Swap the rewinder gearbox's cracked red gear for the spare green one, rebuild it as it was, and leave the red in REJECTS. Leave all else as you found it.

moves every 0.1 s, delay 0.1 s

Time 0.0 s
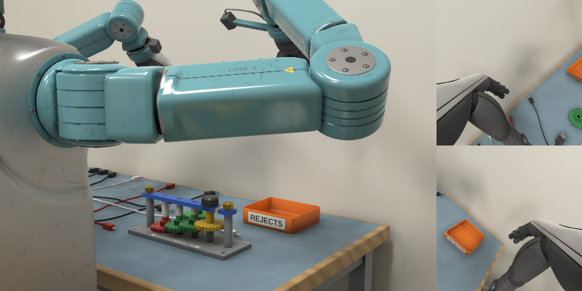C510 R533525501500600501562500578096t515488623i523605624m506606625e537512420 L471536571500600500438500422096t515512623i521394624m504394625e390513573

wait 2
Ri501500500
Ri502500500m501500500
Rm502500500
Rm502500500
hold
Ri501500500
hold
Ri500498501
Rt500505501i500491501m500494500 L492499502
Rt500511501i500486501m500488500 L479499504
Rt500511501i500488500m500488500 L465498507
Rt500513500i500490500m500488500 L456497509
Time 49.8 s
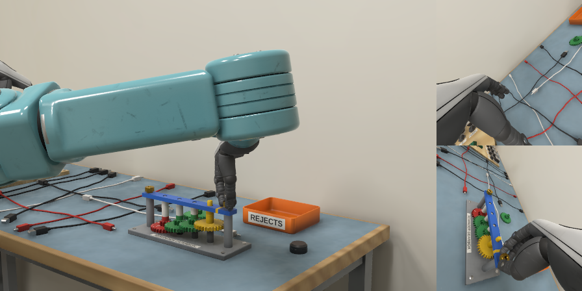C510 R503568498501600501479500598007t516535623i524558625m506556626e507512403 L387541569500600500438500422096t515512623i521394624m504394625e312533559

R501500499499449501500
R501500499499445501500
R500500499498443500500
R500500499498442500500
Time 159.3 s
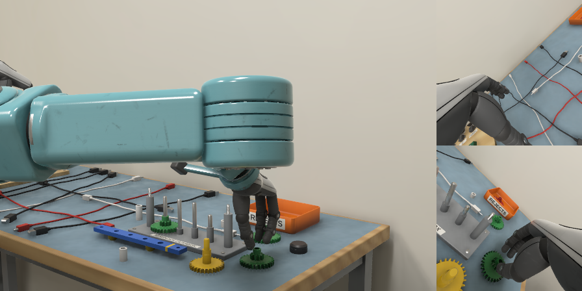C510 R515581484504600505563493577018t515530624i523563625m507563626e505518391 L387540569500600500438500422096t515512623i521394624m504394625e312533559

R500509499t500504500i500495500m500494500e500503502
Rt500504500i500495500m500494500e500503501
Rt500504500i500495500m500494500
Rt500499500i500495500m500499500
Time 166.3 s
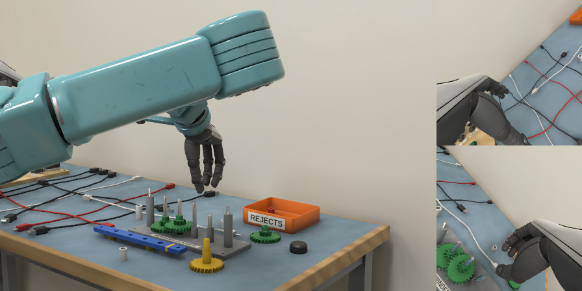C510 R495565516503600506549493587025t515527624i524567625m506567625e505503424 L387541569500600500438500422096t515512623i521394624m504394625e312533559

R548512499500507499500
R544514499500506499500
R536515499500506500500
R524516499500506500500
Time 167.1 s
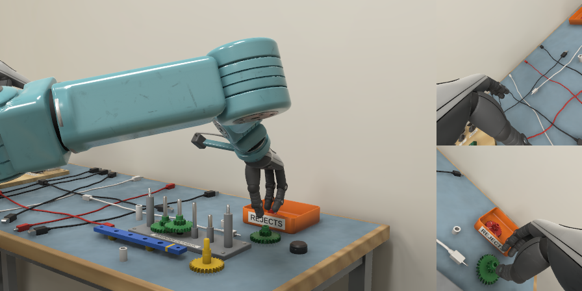C510 R522576515504600505562494578025t515527624i524567625m506567625e507510423 L387541569500600500438500422096t515512623i521394624m504394625e312533559

hold
hold
R499505499e500500501
R498511499t500503500i500498500m500498500e500501502
R499514499t500505500i500496500m500495500
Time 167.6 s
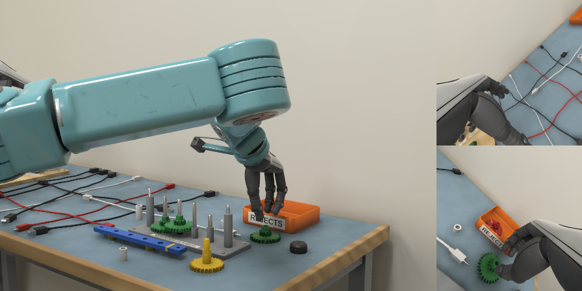C510 R521578515504600505563493578025t515527624i524567625m506567625e507510423 L387541569500600500438500422096t515512623i521394624m504394625e312533559

R499514500t500505500i500496500
R499512500t500505500i500495500m500495500
R500509500t500504500i500495500m500495500
Rt500504500i500495500m500495500
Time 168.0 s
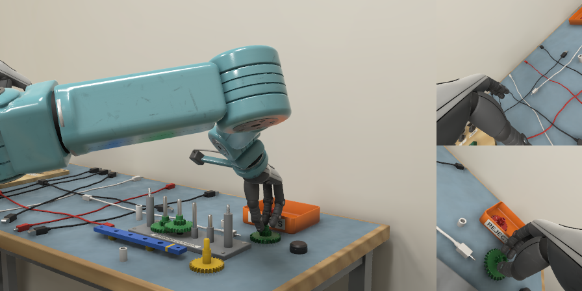C510 R521583515505600505562493578014t515533624i524562625m506561625e507513424 L387540569500600500438500422096t515512623i521394624m504394625e312533559

Rt500504500i500495500m500495500
Rt500505500i500495500m500495500
Rt500500499i500495500m500500499
R500501500t500503499i499499500m500498499
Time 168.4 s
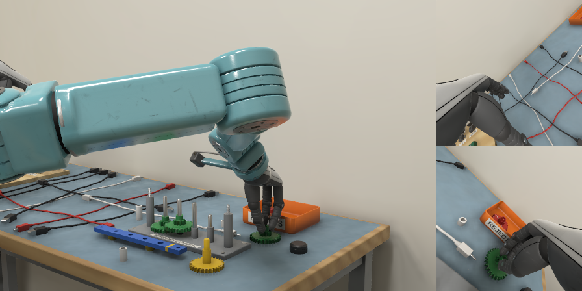C510 R521584515505600505562493578006t515535625i525556626m506557626e507513424 L387540569500600500438500422096t515512623i521394624m504394625e312533559

Rt501509497i499498498m500496498
Rt501513496i498496498m500494498
R499496500500501500500t501510497i499497498m500495498
R499487500500503500500
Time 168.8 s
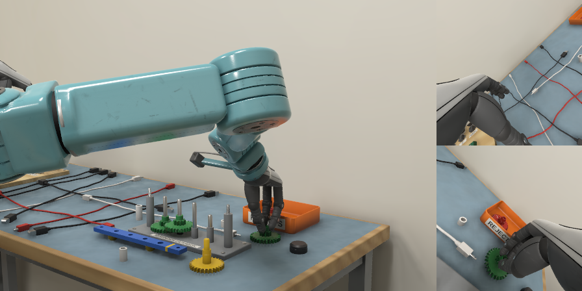C510 R521584515505600505563493578005t515537624i524556625m507557625e507513424 L387541569500600500438500422096t515512623i521394624m504394625e312533559

R492478499501504500500i499496498
R480471498500505500500e497483499
R467468496500506501500e496481500
R457468495500507501500t500510497i499495499e494479504 Le499499500
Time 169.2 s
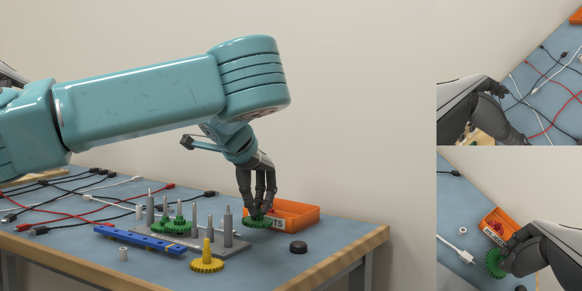C510 R516574514505600505567493573005t516537624i524556625m507556625e507509424 L387541569500600500438500422096t515512623i521394624m504394625e312533559

R453470494500507500500t500511497m499494498
R453471494499506500500t500513496i499494498m499494497
R457477495499506500500
R463488495500506500500
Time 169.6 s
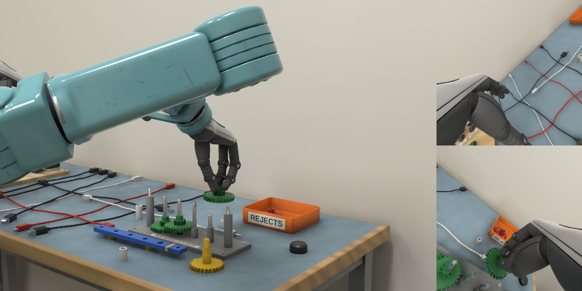C510 R497562512505600505574493567004t515537624i524556625m506556625e504501426 L387541569500600500438500422096t515512623i521394624m504394625e312533559

R474499497500506501500
R487509499499505501500
R496511500499504500500e498500509
R499507500500502500500e499498503
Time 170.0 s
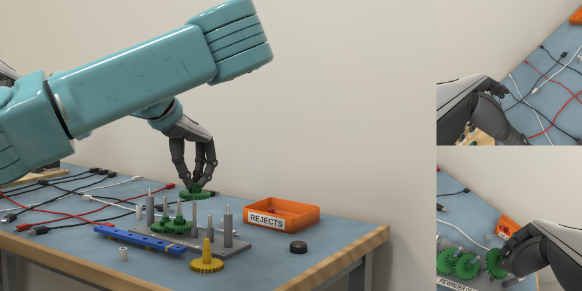C510 R487562511506600504579493561004t515537624i524556625m506556625e502498432 L387541569500600500438500422096t515512623i521394624m504394625e312533559

hold
R500500500
hold
hold
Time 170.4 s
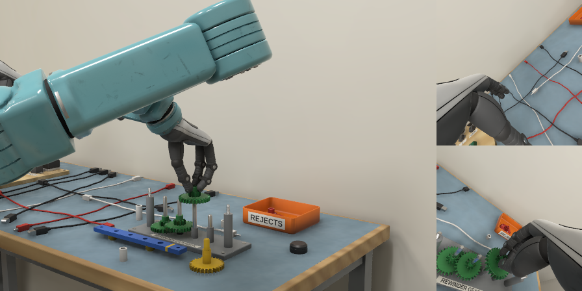C510 R487563511506600504580493560004t515537624i524556625m506556625e501498433 L387540569500600500438500422096t515512623i521394624m504394625e312533559

hold
R500501499
R499502499
R499504500
R500505500
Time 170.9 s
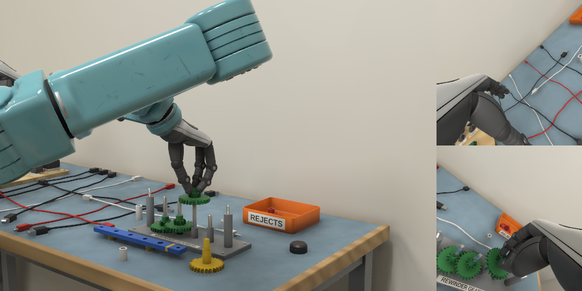C510 R487564511505600504580493560004t515537624i524556625m506556625e501498433 L387541569500600500438500422096t515512623i521394624m504394625e312533559

R500507500
R500510500
R500515500
R500518500
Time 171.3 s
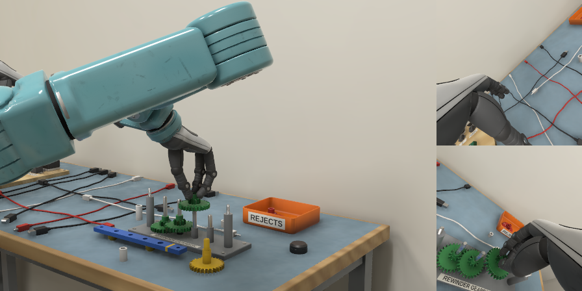C510 R487567511506600504580493560004t515537624i524556625m506556625e502499434 L387540569500600500438500422096t515512623i521394624m504394625e312533559

R500515500
R500511500
R500507500
R500505500500498500500
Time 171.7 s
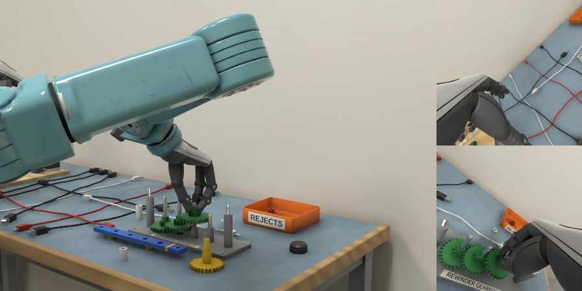C510 R487573511506600504580493560004t515537624i524556625m506556625e502503436 L387541569500600500438500422096t515512623i521394624m504394625e312533559

R500503500500492500500
R500503500500485500500
R500502499500482500500e505501483
R500503499500481500500
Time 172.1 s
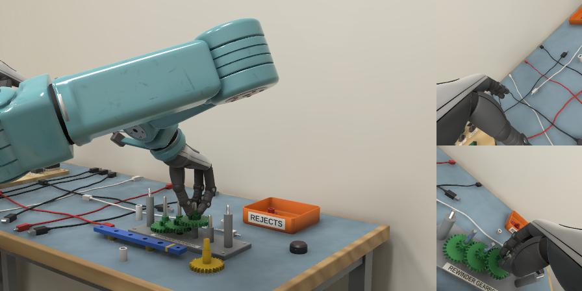C510 R487575511505600505571493571004t515537624i524556625m506556625e504504433 L387540569500600500438500422096t515512623i521394624m504394625e312533559

R500503500500481500500
R500503500500481500500
R500503500500483500500
R500503500500487500500t500509497i499496498m500495498
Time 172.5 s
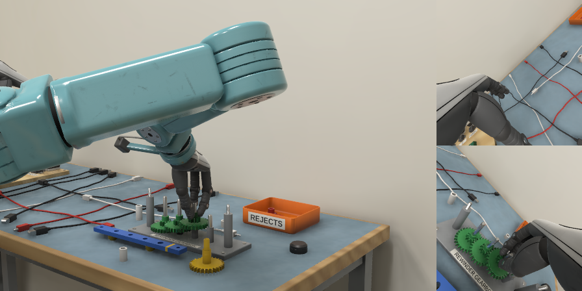C510 R487576511504600506549493587003t515538624i524556625m506556625e506506426 L387541569500600500438500422096t515512623i521394624m504394625e312533559

R500502500500492500500t500503499i500499499m500498499
Rt500499500i500501500m500501500
Rt500499500i500501500
Rt500498500i500502500m500502500
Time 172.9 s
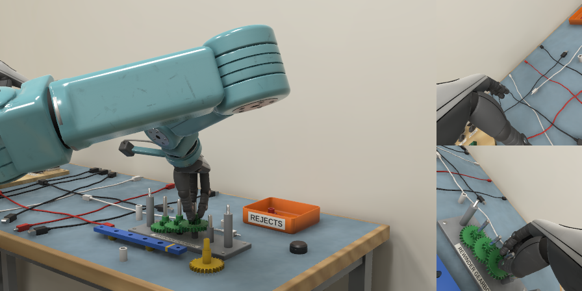C510 R487577511503600506540493591006t515536624i524557625m506557625e506507423 L387541569500600500438500422096t515512623i521394624m504394625e312533559

Rt500498500i500503500m500503500
Rt500494500i500506501m500506500
Rt500492500i500508501m500509500
Rm500506500
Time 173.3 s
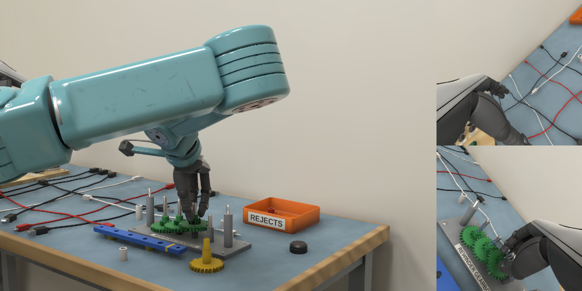C510 R487576511503600506540493591015t515532624i524562625m506562625e506507423 L387541569500600500438500422096t515512623i521394624m504394625e312533559

hold
R500499500i499501500
R500492500e499493498
R500482500e497487496 Le501502500
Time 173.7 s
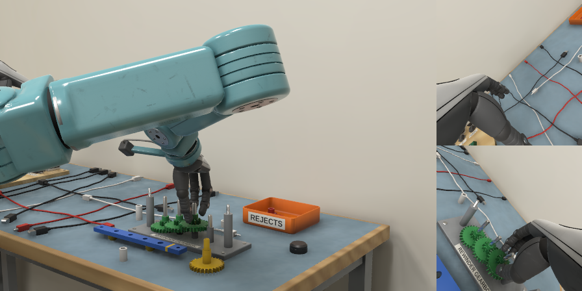C510 R487576511503600506540493591024t515527624i524566626m506567625e506507423 L387541569500600500438500422096t515512623i521394624m504394625e312533559

R500471499500499500500e496484493
R501466496500498500500e496484487
R505474480500497500500m501500500e499492470
R509490461500497500500e502505452
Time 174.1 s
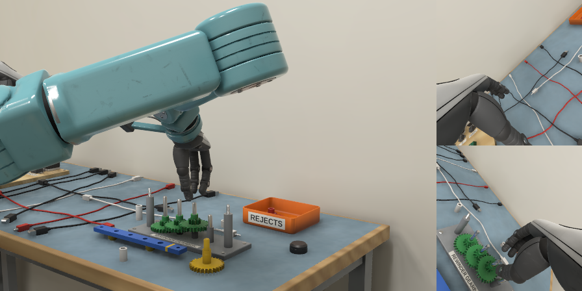C510 R488564510503600507538493592025t515527624i524566626m506567625e505501419 L387541569500600500438500422096t515512623i521394624m504394625e312533559

R512504450500496500500e502518440
R511510448500496500500e499533438
R510513454500496500500
R509515462499496500500
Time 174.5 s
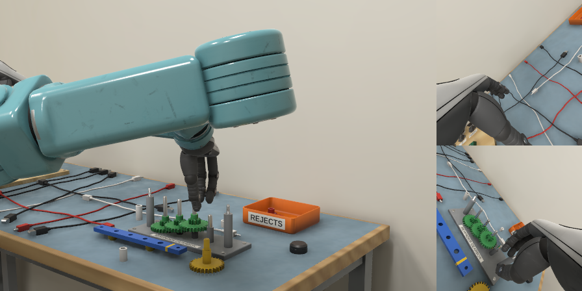C510 R492566489503600507533492594025t515527624i524566626m507567625e505508397 L387541569500600500438500422096t515512623i521394624m504394625e312533559

R505517476499497500500
R502518488499498500500
R501513497
R501506500500499500500
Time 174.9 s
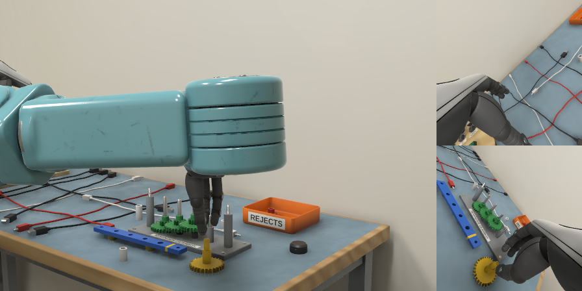C510 R494573480502600506529493595025t515527624i524566626m507567625e502517383 L387540569500600500438500422096t515512623i521394624m504394625e312533559

hold
hold
R499507499
R499515499t500503500i500496500m500498500
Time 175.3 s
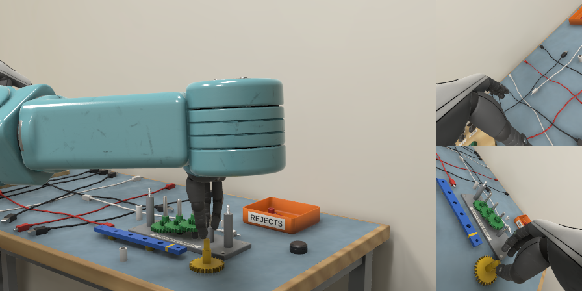C510 R494574480502600507528493596025t515527624i524566626m507567625e502518383 L387540569500600500438500422096t515512623i521394624m504394625e312533559

R499521499500500501500t500505500i500494500m500495500
R499522499t500505500i500494500
R500519499t500505500i500494500m500495500
R500512500t500504500i500494500m500495500e500508502
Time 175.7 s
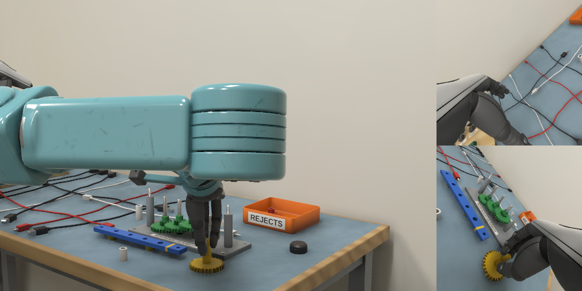C510 R493582480502600507528493596015t515531624i524561626m507562625e503520384 L387541569500600500438500422096t515512623i521394624m504394625e312533559

R500506500t500504500i500493499m500495500e500506501
Rt500502500i500493499m500495500
Rt500503499i500498499m499499499
Rt501508497i499498499m499498498
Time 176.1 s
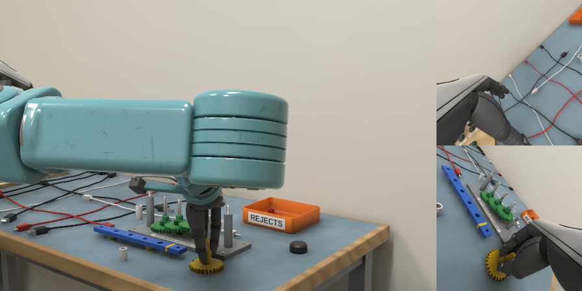C510 R493584480502600507528493596008t515533625i524554626m507558626e503522384 L387541569500600500438500422096t515512623i521394624m504394625e312533559

Rt501514495i499496498m499496497
Ri499494498m500494498
Rm500494498
R500496501500502500500i498494498
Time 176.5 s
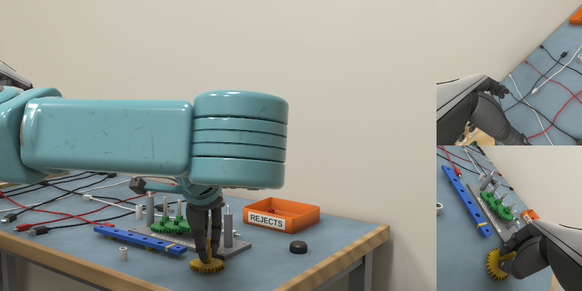C510 R493584480502600507528493596005t516536623i524555625m506559625e503522384 L387541569500600500438500422096t515512623i521394624m504394625e312533559

R500488501500505500500
R500478504500508500500m500493497
R500468510500511500500
R501462519500513500500
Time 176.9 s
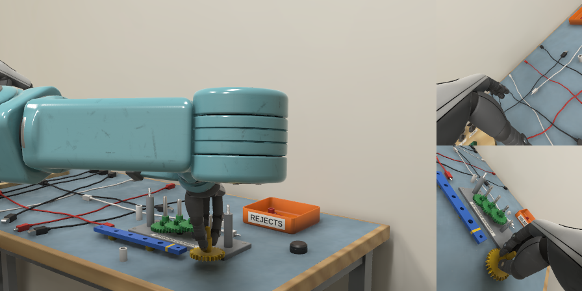C510 R493578481502600507537493593005t515536624i524555625m506558625e503520385 L387540569500600500438500422096t515512623i521394624m504394625e312533559

R502460529500514500500e508471539 Le500499500
R502460535500514500500
R502460537499514500500
R501472536500514500500
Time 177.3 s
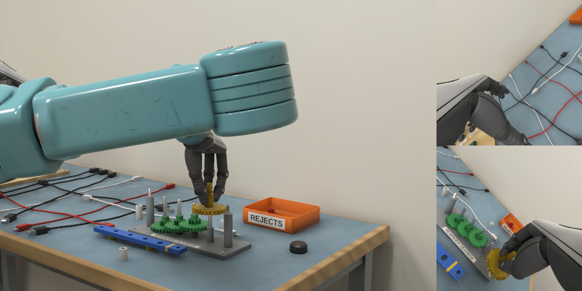C510 R494561493503600506554493584005t515536624i524555625m507558625e506510399 L387541569500600500438500422096t515512623i521394624m504394625e312533559

R501491533500514500500
R501512524500514500500e498494538
R500525511500514500500e499500527
R500528502500513499500
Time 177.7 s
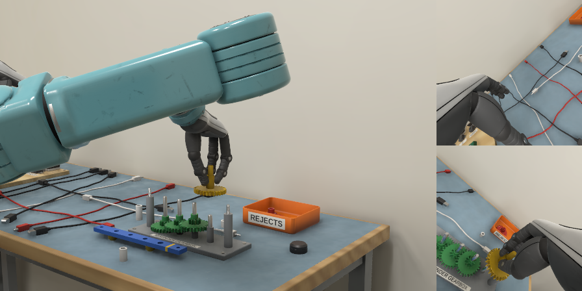C510 R495560505504600504570494571005t515536624i524555625m507558625e506503417 L387541569500600500438500422096t515512623i521394624m504394625e312533559

R500522499501511499500
R500513500501508500500
R500506500
hold
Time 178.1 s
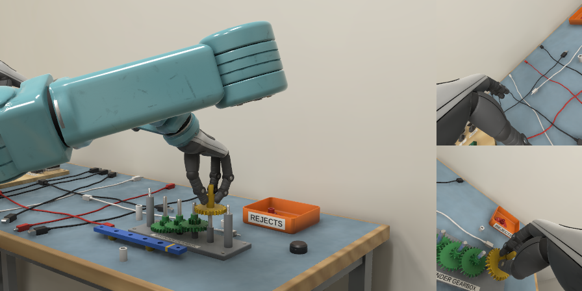C510 R495568505505600505580493560005t515536624i524555625m507558625e506505424 L387541569500600500438500422096t515512623i521394624m504394625e312533559

hold
hold
R500501501
R499503502
R499504502
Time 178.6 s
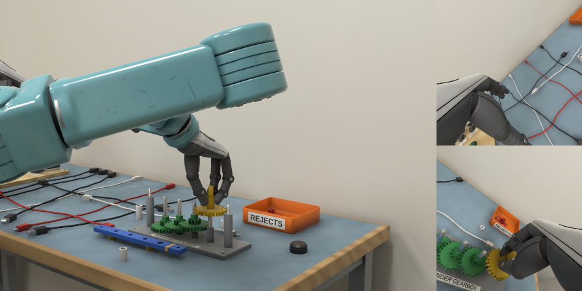C510 R495568505505600505580493560005t515536624i524555625m507558625e506505424 L387541569500600500438500422096t515512623i521394624m504394625e312533559

R500505501
R500507500
R500508499
R499507499
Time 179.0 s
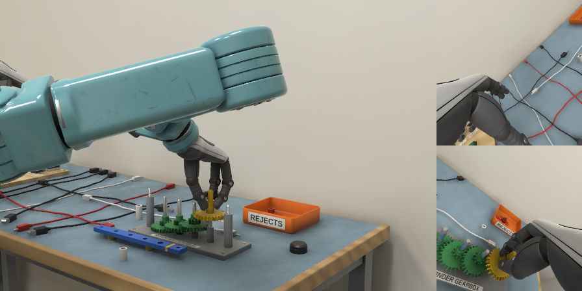C510 R495571505505600504580493560005t515536624i524555625m507558625e506506425 L387541569500600500438500422096t515512623i521394624m504394625e312533559

R500505500500499500500
R500503500500492500500
R500503500500485500500
R500503499500481500500
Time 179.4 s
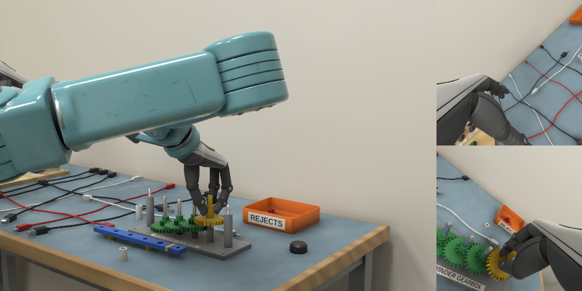C510 R495573505505600505575493566005t515536624i524554625m507558625e506508424 L387541569500600500438500422096t515512623i521394624m504394625e312533559

R500503499500481500500e502501482
R500503500500481500500t500510497
R499503500500481500500
R500503500500484500500
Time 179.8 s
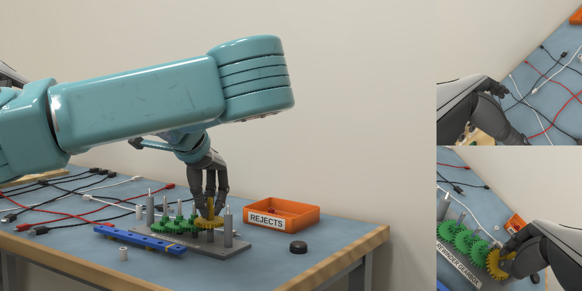C510 R495574505504600506554493584005t516536624i524555625m507558625e507509417 L387541569500600500438500422096t515512623i521394624m504394625e312533559

R500503499500487500500t499508498i499496499m500495498
R500502500500492500500t500503499i500499500m500498499
Rt500499500i500502501m500500499
Rt500498500i500503500m500501500
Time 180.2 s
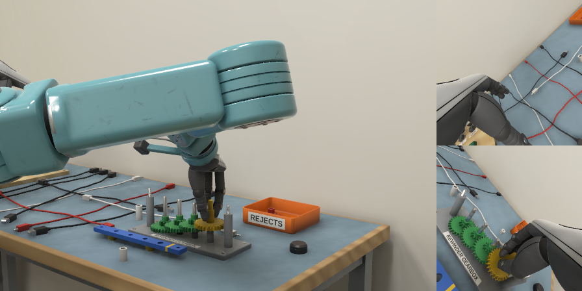C510 R494575505503600506540493591005t517536624i524553625m507559625e508511413 L387540569500600500438500422096t515512623i521394624m504394625e312533559

R500500500500500500500t500498500i500504500m500502500
Rt500498500i500504500m500502500
Rt499494500i500508500m500505500
Rt499493500i500510500m500506500
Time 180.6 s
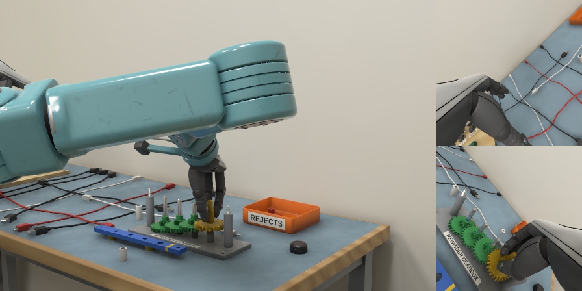C510 R494575505503600506540493591012t516533624i523558625m507561625e508511413 L387540569500600500438500422096t515512623i521394624m504394625e312533559

Rt499495500
hold
R500496500
R500488500
